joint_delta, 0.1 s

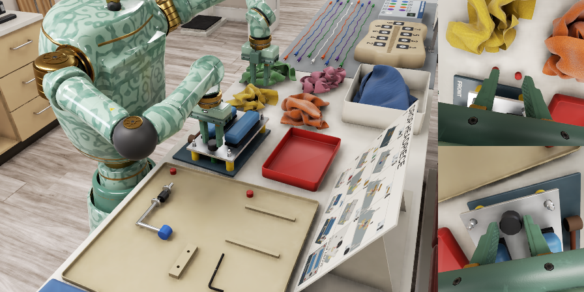R joints 92 24 -84 116 -138 118 147, 411 -54 88, 1 0 -100, -100 10 -1, 36. L joints 125 58 -113 122 -111 98 -62, 433 258 133, -1 1 -100, 100 -5 -1, 34. Torso joints 242. Base. Camera 881 -894 737, -39 72 -57, 90 44 -6

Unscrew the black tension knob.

R480498514499474521625500 L502501501501501502500500 T499 B500500500
